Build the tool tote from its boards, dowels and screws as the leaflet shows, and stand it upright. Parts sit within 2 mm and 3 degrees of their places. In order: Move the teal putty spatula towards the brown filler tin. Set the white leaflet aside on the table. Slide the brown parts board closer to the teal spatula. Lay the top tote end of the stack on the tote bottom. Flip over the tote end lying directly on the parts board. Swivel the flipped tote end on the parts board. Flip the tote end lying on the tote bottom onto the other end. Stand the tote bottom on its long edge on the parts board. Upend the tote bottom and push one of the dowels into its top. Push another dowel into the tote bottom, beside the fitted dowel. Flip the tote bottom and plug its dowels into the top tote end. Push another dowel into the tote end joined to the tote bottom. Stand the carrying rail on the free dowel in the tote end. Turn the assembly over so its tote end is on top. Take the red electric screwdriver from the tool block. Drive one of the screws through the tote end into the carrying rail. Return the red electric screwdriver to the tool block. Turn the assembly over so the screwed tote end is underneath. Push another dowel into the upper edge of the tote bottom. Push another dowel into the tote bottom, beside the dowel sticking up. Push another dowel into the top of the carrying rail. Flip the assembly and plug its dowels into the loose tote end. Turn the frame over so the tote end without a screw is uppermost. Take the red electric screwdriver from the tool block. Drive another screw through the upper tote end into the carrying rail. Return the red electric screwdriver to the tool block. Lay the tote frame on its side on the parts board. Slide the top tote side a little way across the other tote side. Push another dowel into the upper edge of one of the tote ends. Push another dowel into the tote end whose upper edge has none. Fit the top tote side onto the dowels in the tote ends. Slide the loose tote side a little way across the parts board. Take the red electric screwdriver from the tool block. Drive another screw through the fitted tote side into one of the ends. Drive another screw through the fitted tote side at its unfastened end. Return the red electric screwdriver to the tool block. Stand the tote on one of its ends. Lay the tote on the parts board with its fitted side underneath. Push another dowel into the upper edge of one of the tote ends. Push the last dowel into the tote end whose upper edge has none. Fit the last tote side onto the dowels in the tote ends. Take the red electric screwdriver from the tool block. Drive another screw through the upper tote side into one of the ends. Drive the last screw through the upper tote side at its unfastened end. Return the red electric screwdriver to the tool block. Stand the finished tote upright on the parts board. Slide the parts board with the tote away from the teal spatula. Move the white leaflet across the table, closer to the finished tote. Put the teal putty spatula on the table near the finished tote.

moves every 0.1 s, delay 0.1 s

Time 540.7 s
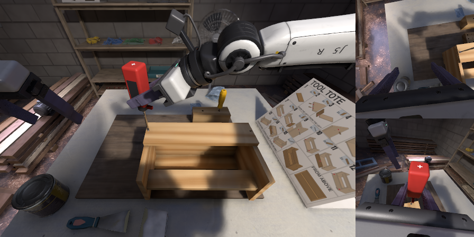C542 R471553327422555528532497595042e595507287 L419563315500594534600500500112e366527246 E500543

hold
R500523504
hold
R500523504
hold
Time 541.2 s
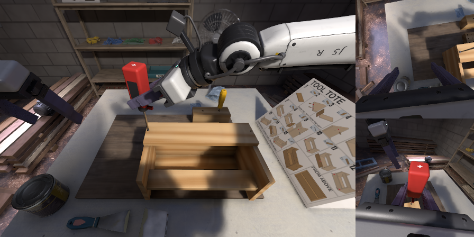C542 R471554327421555528532497595042e595507287 L419563315500594534600500500112e367527246 E500543

R499523504
hold
R499523504
hold
R500523504
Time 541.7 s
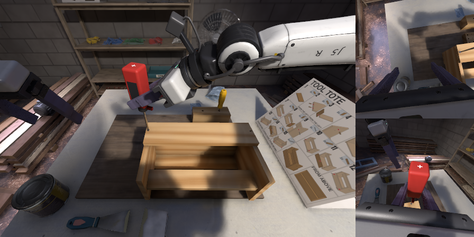C542 R471554327422555528532497595042e595507287 L419563315500594534600500500112e367527246 E500543

hold
R500523504
hold
R499523504
hold
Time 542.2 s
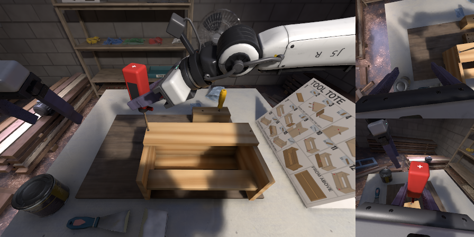C542 R471554327421555528532497595042e595507287 L419563315500594534600500500112e367527246 E500543

R500523504
R500523504
hold
hold
R499523504
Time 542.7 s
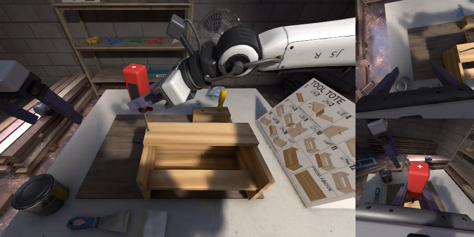C542 R471555327421555528532497595042e595507287 L419563315500594534600500500112e367528246 E500543

hold
R500524504
hold
hold
hold
